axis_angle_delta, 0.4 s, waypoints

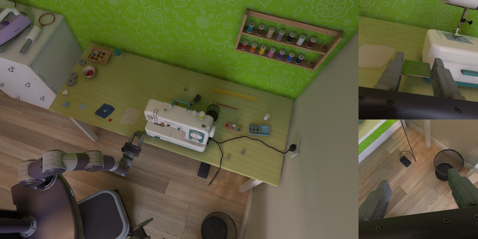R 461 -273 202, 70 10 -71, 14 -99 0, 94. L 566 260 68, 71 70 -4, 70 -71 0, 48. Base. Camera 574 -309 1464, 17 36 -92, 90 -43 -1

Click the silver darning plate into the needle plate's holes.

right position: 0.0 0.0 0.0
left position: 3.6 -0.6 5.6; rotation: 0.11 -0.53 0.84 0.6; gripper: 4.1
base: 0.0 0.0 0.0
